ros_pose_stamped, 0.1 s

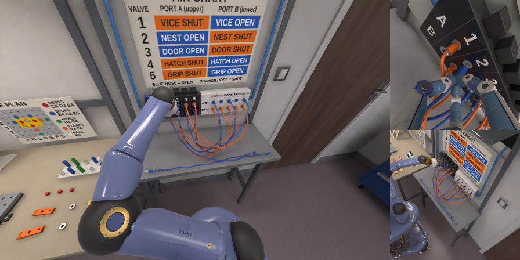R 608 169 254, 75 -1 -66, 32 -87 37, 1, tips 0 -7 147, 7 5 147, -8 7 147. Base. Head -10 41. Camera 23 136 618, 74 -13 -66, -18 -98 0
pose: {position: {x: 0.6083, y: 0.1686, z: 0.2536}, orientation: {x: 0.881, y: 0.229, z: 0.399, w: 0.109}}
gripper: {position: 0.0013}
thumb: {thumb_x: 0.0000, thumb_y: -0.0068, thumb_z: 0.1468}
index: {index_x: 0.0071, index_y: 0.0054, index_z: 0.1472}
middle: {middle_x: -0.0076, middle_y: 0.0069, middle_z: 0.1475}
base: {forward: 0.0000, left: 0.0000, turn_left: 0.000}
head: {pan: -0.176, tilt: 0.717}

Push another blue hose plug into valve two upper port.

pose: {position: {x: 0.6111, y: 0.1683, z: 0.2534}, orientation: {x: 0.881, y: 0.229, z: 0.399, w: 0.109}}
gripper: {position: 0.0000}
thumb: {thumb_x: 0.0000, thumb_y: 0.0041, thumb_z: 0.1410}
index: {index_x: 0.0069, index_y: 0.0044, index_z: 0.1470}
middle: {middle_x: 0.0079, middle_y: -0.0039, middle_z: 0.1375}
base: {forward: 0.0003, left: 0.0000, turn_left: 0.000}
